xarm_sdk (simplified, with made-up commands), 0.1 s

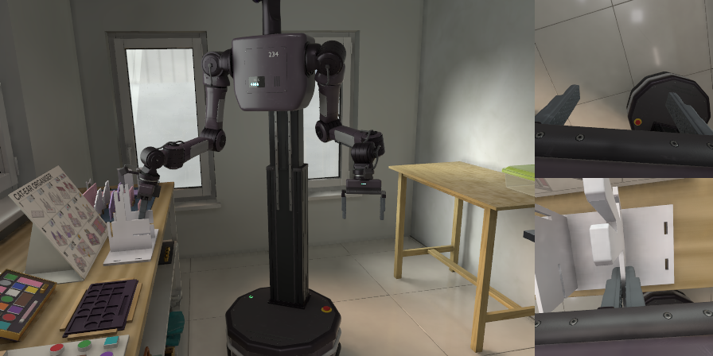R 443 -359 833, 13 -22 -97, -86 -51 0, 4. L 245 370 833, 17 3 -99, 17 -99 0, 110. Base. Camera 1504 503 1251, -91 -34 -22, -34 94 -3
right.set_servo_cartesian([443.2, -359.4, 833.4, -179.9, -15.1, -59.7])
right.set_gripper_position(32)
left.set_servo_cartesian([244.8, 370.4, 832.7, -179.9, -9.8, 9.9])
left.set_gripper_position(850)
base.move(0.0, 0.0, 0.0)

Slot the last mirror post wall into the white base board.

right.set_servo_cartesian([443.1, -358.8, 831.8, -180.1, -15.2, -59.6])
right.set_gripper_position(151)
left.set_servo_cartesian([245.0, 370.4, 832.7, -179.9, -9.8, 9.9])
